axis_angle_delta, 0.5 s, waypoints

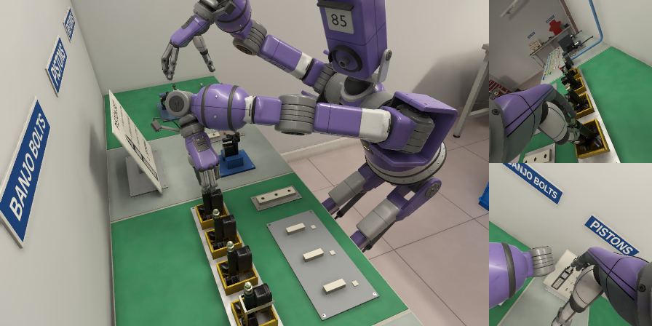R 586 -121 1182, 0 0 -100, 100 0 0, 96, tips 15 -12 123, 21 106 124, 4 106 125, -13 107 122. L 626 65 936, -1 0 -100, 20 -98 0, 21, tips 15 -29 124, 24 -65 125, 6 -65 125, -10 -40 66. Base. Camera 733 726 1491, -26 -76 -59, -94 35 -4

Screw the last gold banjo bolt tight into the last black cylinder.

right position: 0.0 0.1 0.0
left position: 0.0 0.1 0.0; rotation: 0.23 0.04 -0.97 0.3; gripper: 1.2; thumb: 0.0 -0.5 0.0; index: 0.0 0.4 0.0; middle: 0.0 0.5 0.0; ring: 0.0 0.0 0.0
base: 0.0 -0.1 0.0
